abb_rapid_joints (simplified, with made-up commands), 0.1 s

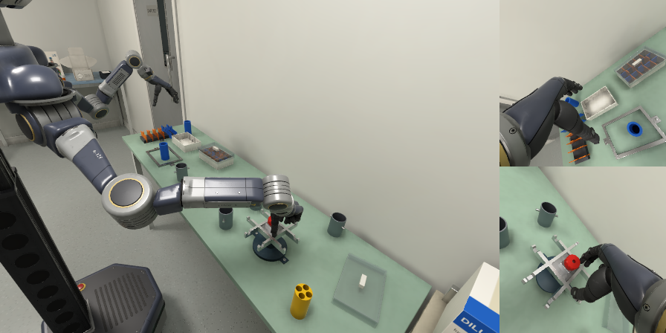R joints 69 71 -70 40 94 -67 -59, 529 -573 131, 0 0 -100, 94 35 0, 55, tips 15 12 124, 24 82 126, 6 82 126, -10 40 66, -21 39 60. L joints 48 61 -43 96 43 -98 15, 546 301 292, 0 0 -100, -100 0 0, 96, tips 15 12 123, 21 -106 124, 4 -106 125, -13 -107 122, -28 -104 102. Torso joints 642. Base. Camera 99 -908 657, 56 65 -51, 77 -63 5
T_ROB_R: MoveAbsJ [69.4,71.4,-69.7,40.0,94.2,-67.1,-59.5], v10, fine, tool0;
T_ROB_R: g_MoveTo 54.9;
T_ROB_R: Set_thumb [15.1,11.9,124.4];
T_ROB_R: Set_index [23.9,81.7,125.8];
T_ROB_R: Set_middle [6.5,81.8,125.8];
T_ROB_R: Set_ring [-9.8,39.9,65.9];
T_ROB_R: Set_little [-21.5,38.7,59.8];
T_ROB_L: MoveAbsJ [48.0,61.2,-42.8,96.3,43.0,-98.3,15.4], v10, fine, tool0;
T_ROB_L: g_MoveTo 96.0;
T_ROB_L: Set_thumb [15.0,12.0,123.1];
T_ROB_L: Set_index [21.1,-105.7,124.2];
T_ROB_L: Set_middle [4.0,-106.2,125.3];
T_ROB_L: Set_ring [-12.5,-106.9,121.5];
T_ROB_L: Set_little [-28.1,-104.4,102.2];
Set_torso [641.7];
Set_base [0.0,0.0,0.0];

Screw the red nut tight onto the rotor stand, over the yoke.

T_ROB_R: MoveAbsJ [72.9,70.9,-69.0,41.3,93.9,-68.8,-61.6], v200, fine, tool0;
T_ROB_R: g_MoveTo 54.7;
T_ROB_R: Set_index [23.9,81.5,125.8];
T_ROB_R: Set_middle [6.5,81.6,125.7];
T_ROB_R: Set_ring [-9.9,40.2,65.6];
T_ROB_R: Set_little [-21.3,38.6,59.8];
T_ROB_L: MoveAbsJ [48.1,61.2,-42.8,96.4,43.1,-98.4,15.4], v10, fine, tool0;
Set_base [0.2,0.0,0.0];
